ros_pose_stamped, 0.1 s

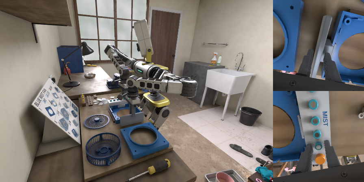R 274 65 93, 0 0 -100, 11 -99 0, 26. L 312 320 93, -1 0 -100, -2 -100 0, 24. Base. Camera 590 959 514, -40 -84 -36, -91 42 3
right_pose: {position: {x: 0.2741, y: 0.0654, z: 0.0934}, orientation: {x: -0.998, y: -0.057, z: 0.002, w: 0.001}}
right_gripper: {position: 0.0262}
left_pose: {position: {x: 0.3117, y: 0.3201, z: 0.0928}, orientation: {x: 1.000, y: -0.008, z: -0.006, w: 0.001}}
left_gripper: {position: 0.0241}
base: {forward: 0.0000, left: 0.0000, turn_left: 0.000}

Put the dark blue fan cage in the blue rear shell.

right_pose: {position: {x: 0.2772, y: 0.0621, z: 0.1174}, orientation: {x: -0.998, y: -0.057, z: 0.003, w: 0.002}}
left_pose: {position: {x: 0.3152, y: 0.3222, z: 0.1178}, orientation: {x: 1.000, y: 0.005, z: -0.006, w: 0.001}}
base: {forward: -0.0002, left: 0.0000, turn_left: 0.000}
